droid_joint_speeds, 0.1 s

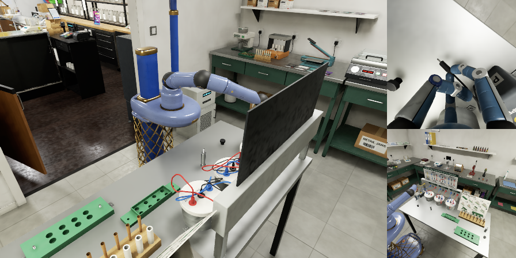R joints -161 -69 -121 77 -55 72 44, 581 125 28, -11 1 -99, 99 0 -11, 15, tips 0 28 102, 9 1 143, -9 1 143. Torso joints 580. Base. Camera 1104 -984 794, -56 65 -51, 75 66 2

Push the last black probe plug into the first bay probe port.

[0.00, 0.00, 0.00, 0.00, 0.00, 0.00, 0.00, 0.91, 0.000, 0.000, 0.000, -0.014, 0.008, -0.012, 0.014, 0.008, -0.012, 0.000, 0.000, 0.000, 0.00]
